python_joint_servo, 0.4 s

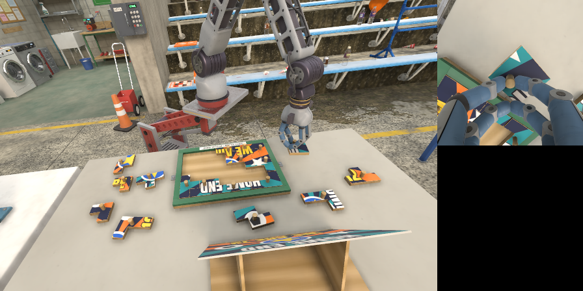R joints 20 31 116 0 33 -9, 745 -165 890, 0 0 -100, 98 -19 0, 8, tips 19 -12 146, 18 13 146, -18 6 143, -18 -6 143. Torso joints 414. Base. Camera 872 -768 1335, -48 63 -61, 83 55 -8
arm.servo_j([0.343, 0.550, 2.016, 0.003, 0.579, -0.155])
arm.gripper.move(0.008)
arm.move_thumb(0.019, -0.012, 0.146)
arm.move_index(0.018, 0.013, 0.146)
arm.move_middle(-0.018, 0.006, 0.143)
arm.move_ring(-0.018, -0.006, 0.143)
torso.move(0.414)
base.move(0.000, 0.000, 0.000)

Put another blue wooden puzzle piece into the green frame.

arm.servo_j([0.499, 0.523, 2.031, 0.002, 0.588, -0.390])
arm.gripper.move(0.000)
arm.move_thumb(0.019, -0.002, 0.142)
arm.move_index(0.018, -0.002, 0.139)
arm.move_middle(-0.018, -0.002, 0.140)
arm.move_ring(-0.018, 0.002, 0.140)
